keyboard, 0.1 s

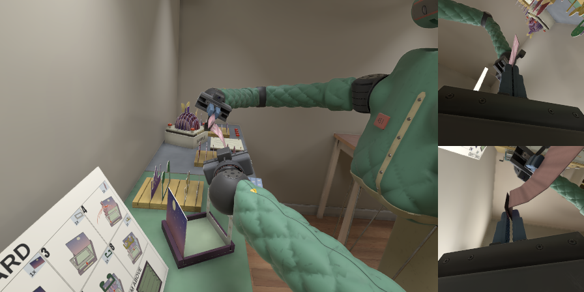R -3 153 711, 3 2 -100, 92 40 3, 7. L 40 242 639, -2 -2 100, -93 36 -1, 0. Camera 519, 3 33 94, 100 -8 0

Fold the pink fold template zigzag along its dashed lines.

R> d2 l4 x7 L> j3
